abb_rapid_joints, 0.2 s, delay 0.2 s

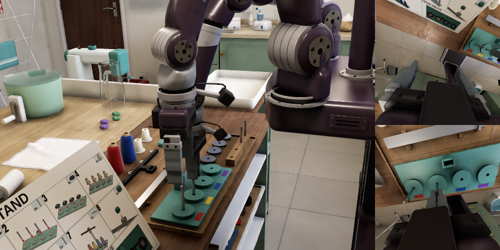R joints -50 53 24 81 0 22 49, 331 133 101, -1 -1 -100, 0 -100 1, 7. L joints 51 10 24 122 1 25 -41, 244 412 283, 0 -1 -100, 18 -98 1, 94. Torso joints 905. Base. Camera -40 1059 650, 35 -86 -38, -93 -36 -4
T_ROB_R: MoveAbsJ [-49.8,53.2,24.4,80.7,0.4,22.3,49.1], vmax, fine, tool0;
T_ROB_R: g_MoveTo 6.9;
T_ROB_L: MoveAbsJ [50.7,9.6,23.9,121.7,0.7,25.1,-40.9], vmax, fine, tool0;
T_ROB_L: g_MoveTo 94.0;
Set_torso [905.4];
Set_base [0.0,0.0,0.0];

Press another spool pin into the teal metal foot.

T_ROB_R: MoveAbsJ [-49.8,55.8,24.7,78.9,0.4,21.2,49.1], vmax, fine, tool0;
T_ROB_R: g_MoveTo 0.0;
Set_base [-0.1,0.0,0.0];
